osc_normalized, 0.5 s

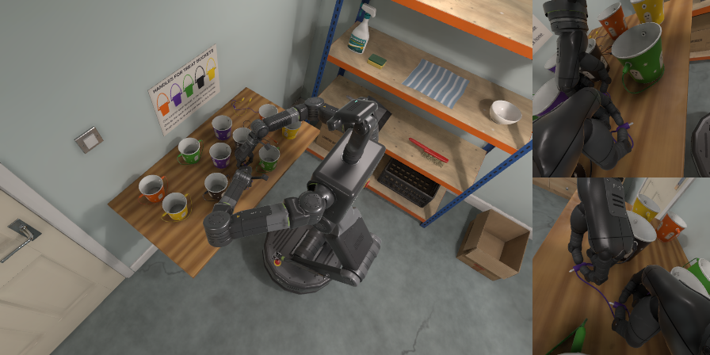R 447 61 847, -13 5 -99, 34 94 0, 0, tips 17 35 107, 19 55 109, 6 46 62, -10 43 56, -22 41 51. L 373 116 847, -11 -9 -99, -64 77 0, 0, tips 18 -35 106, 19 -55 108, 7 -45 63, -10 -43 56, -22 -42 51. Base. Camera -79 730 2143, 26 -45 -85, -80 -60 7

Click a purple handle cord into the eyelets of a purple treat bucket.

[0.002, -0.001, -0.156, 0.000, 0.000, 0.000, 1.00, 0.000, 0.000, 0.000, 0.000, 0.000, 0.000, 0.000, 0.000, 0.000, 0.000, 0.000, 0.000, 0.000, 0.000, 0.000, 0.002, 0.001, -0.152, 0.000, 0.000, 0.000, 1.00, 0.000, 0.000, 0.000, 0.000, 0.000, 0.000, 0.000, 0.000, 0.000, 0.000, 0.000, 0.000, 0.000, 0.000, 0.000, 0.000, 0.000, 0.000]
